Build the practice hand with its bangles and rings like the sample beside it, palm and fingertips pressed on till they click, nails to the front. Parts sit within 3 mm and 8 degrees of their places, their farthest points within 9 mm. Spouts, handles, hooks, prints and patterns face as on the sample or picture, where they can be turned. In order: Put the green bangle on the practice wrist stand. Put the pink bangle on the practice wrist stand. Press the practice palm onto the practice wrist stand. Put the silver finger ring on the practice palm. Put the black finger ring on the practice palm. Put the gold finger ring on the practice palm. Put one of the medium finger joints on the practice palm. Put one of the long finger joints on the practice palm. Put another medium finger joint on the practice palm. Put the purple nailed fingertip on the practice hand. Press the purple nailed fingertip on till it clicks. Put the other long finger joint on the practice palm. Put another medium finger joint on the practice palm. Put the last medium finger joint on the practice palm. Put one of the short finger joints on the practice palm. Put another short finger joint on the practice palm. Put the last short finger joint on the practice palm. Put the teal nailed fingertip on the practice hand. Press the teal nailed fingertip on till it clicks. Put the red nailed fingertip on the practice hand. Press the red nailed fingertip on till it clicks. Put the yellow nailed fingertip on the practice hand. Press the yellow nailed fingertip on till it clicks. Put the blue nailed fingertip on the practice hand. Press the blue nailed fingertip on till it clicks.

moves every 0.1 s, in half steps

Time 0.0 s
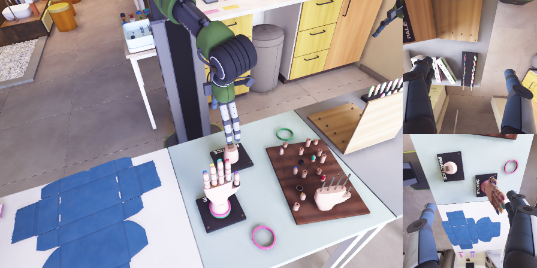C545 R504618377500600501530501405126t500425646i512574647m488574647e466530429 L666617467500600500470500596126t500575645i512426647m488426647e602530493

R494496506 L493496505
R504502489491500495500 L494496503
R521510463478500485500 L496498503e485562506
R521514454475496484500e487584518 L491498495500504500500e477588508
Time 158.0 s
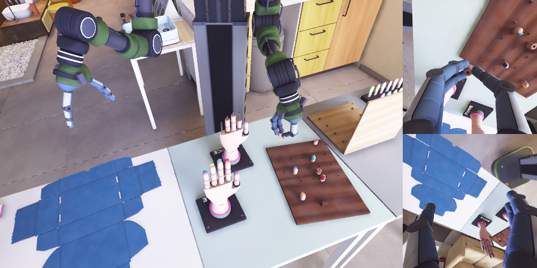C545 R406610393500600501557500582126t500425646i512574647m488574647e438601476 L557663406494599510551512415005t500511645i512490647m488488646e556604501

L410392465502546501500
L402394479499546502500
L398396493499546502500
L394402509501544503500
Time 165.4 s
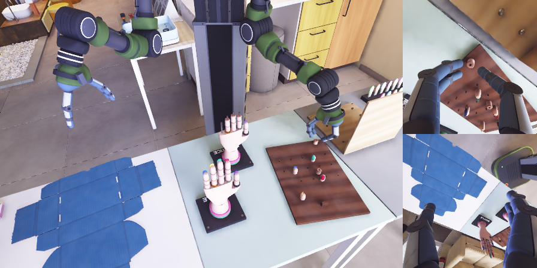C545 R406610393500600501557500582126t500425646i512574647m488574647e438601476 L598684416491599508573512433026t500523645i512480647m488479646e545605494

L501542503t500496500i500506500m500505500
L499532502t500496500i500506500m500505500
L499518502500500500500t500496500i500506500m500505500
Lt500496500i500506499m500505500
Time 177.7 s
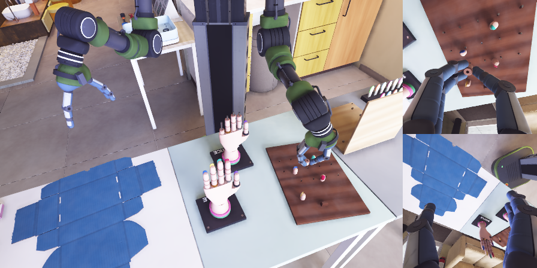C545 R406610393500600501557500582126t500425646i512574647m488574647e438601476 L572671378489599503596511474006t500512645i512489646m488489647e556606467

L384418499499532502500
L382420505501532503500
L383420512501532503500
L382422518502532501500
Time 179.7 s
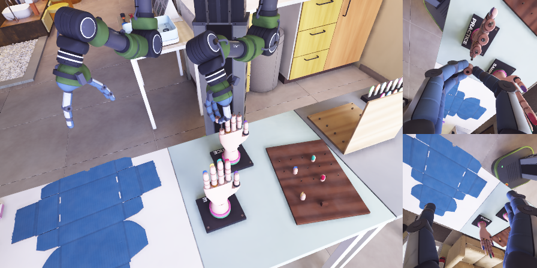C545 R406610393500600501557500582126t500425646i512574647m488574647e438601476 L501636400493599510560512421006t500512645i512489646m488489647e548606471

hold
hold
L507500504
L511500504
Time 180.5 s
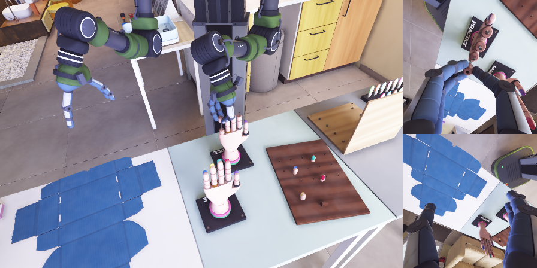C545 R406610393500600501557500582126t500425646i512574647m488574647e438601476 L504637401492599510560513421006t500512645i512489646m488489647e549606473

L505510503
L503514504
hold
L501506503
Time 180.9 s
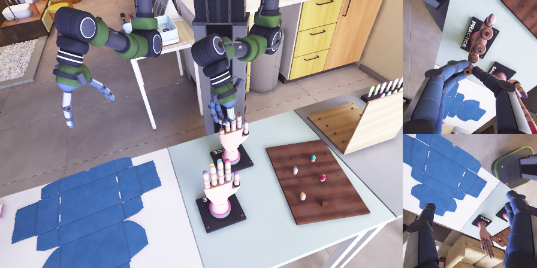C545 R406610393500600501557500582126t500425646i512574647m488574647e438601476 L504639401492599510560513421006t500512645i512489646m488489647e550606474

hold
hold
hold
L502514501t500493497i500507497m500507496
L502528501t500494498i500506498m500506497
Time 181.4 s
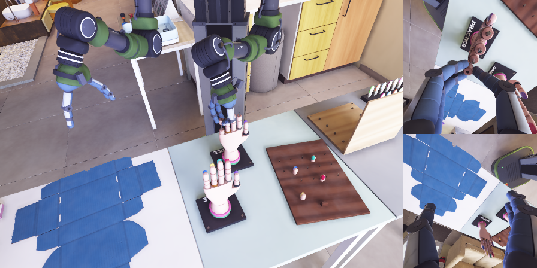C545 R406610393500600501557500582126t500425646i512574647m488574647e438601476 L504640401492599510560512421006t500512645i512489646m488489646e550606474

L501538503t500495498i500505498
L501538503i500504498m500505498
L501528503499500502500t500496499
Li500503499m500504499
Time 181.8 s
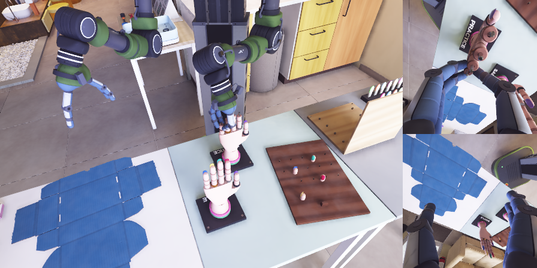C545 R406610393500600501557500582126t500425646i512574647m488574647e438601476 L504646401492599510560513421007t500513645i512489646m488489646e551606475

hold
hold
hold
L502500501t500498499i500502499m500502499
L502502501t500501500i500501500m500500499
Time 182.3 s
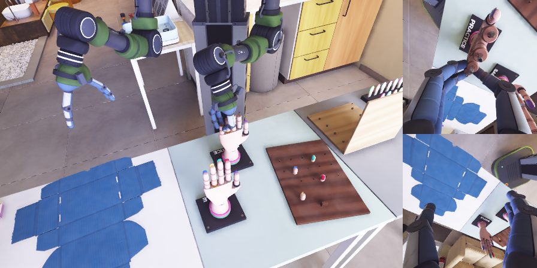C545 R406610393500600501557500582126t500425646i512574647m488574647e438601476 L504646401492599510560513421007t500513645i512489646m488489647e552606475

Lt500502500i500498500m500498500
L501498503t500503500i500497500m500497500
L501482503t500504500i500496500m500496500
L502460501t500507500i500492500m500492500
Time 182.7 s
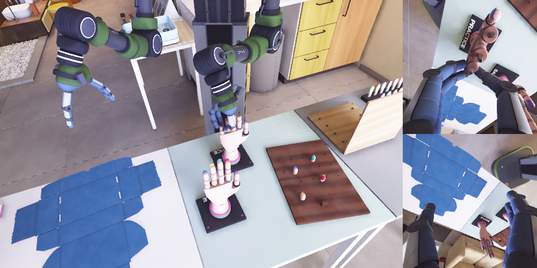C545 R406610393500600501557500582126t500425646i512574647m488574647e438601476 L504646401492599510560513421013t500516646i512486647m488486646e552606475

L506434497500498500500t500510500i500489500m500489500
L517416491500492500500
L541422480500482500500
L568442469500472500500
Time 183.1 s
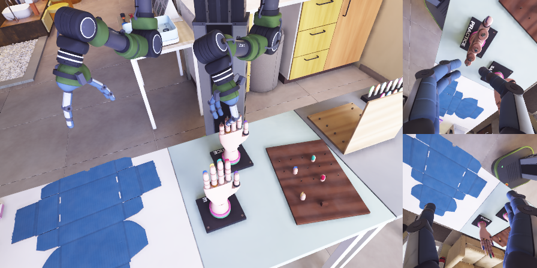C545 R406610393500600501557500582126t500425646i512574647m488574647e438601476 L506634400491599509563513423033t500525646i512476647m488476646e550606473

L595474457501462498500
L614502452501456498500
L624528455501452498500
L627544459500450500500
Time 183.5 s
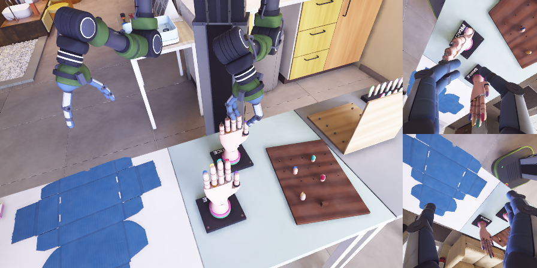C545 R406610393500600501557500582126t500425646i512574647m488574647e438601476 L523633392489599508579513440034t500526646i512475647m488475646e551606471

L626558468498448499500
L624564476499448497500
L622570486499450497500
L621574493499450497500
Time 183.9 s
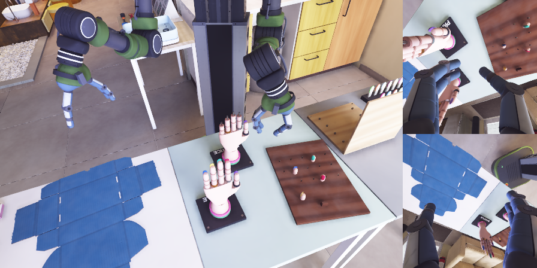C545 R406610393500600501557500582126t500425646i512574647m488574647e438601476 L543642387488599505593513464034t500526646i512475647m488475646e553606473

L621578502499450497500
L618580507499448497500
L616582515499448497500
L612584522499448497500
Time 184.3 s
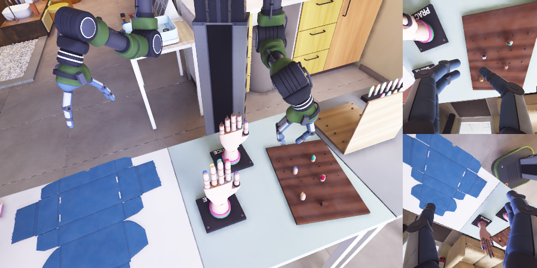C545 R406610393500600501557500582126t500425646i512574647m488574647e438601476 L562655388487599501599513492034t500526646i512475647m488475646e555606474

L611586528498450499500
L607588530500450500500
L600588534501454498500
L590586532501460498500
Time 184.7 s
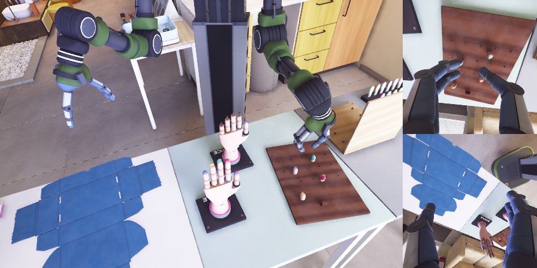C545 R406610393500600501557500582126t500425646i512574647m488574647e438601476 L579670392487599498597513520034t500526646i512475647m488475646e555606475

L570574526499472497500
L549558519499482497500
L525536512
hold
